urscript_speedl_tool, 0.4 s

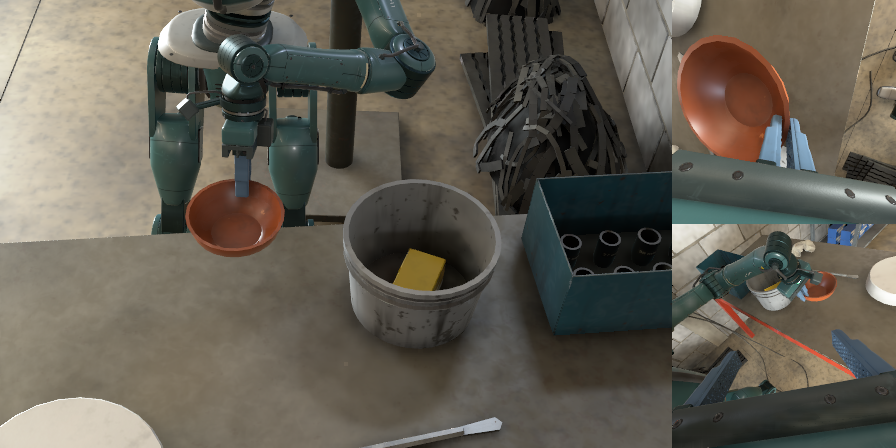R -308 821 1329, 64 59 -49, -62 4 -78, 110. L -108 1055 1082, -1 95 -31, 8 31 95, 8. Camera 1257, 3 72 69, 100 -4 0

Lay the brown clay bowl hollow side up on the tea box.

speedl(in_tool([0.000, 0.000, 0.000, 0.00, 0.00, 0.00]), a=5) # right
rq_move(0) # right
speedl(in_tool([-0.219, -0.005, -0.069, -0.06, 0.04, 0.09]), a=5) # left
rq_move(255) # left
